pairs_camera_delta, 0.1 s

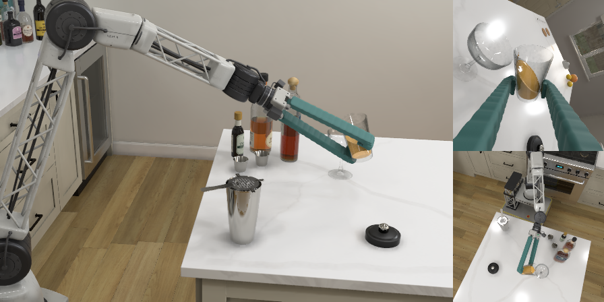R 399 -9 1870, 87 47 11, 34 -44 -83, 70. Camera 1800, 2 -92 -40

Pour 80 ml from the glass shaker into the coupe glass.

position x=+3 y=-9 z=+3 rotation rx=-4.2 ry=-2.1 rz=-1.6 grip=-9
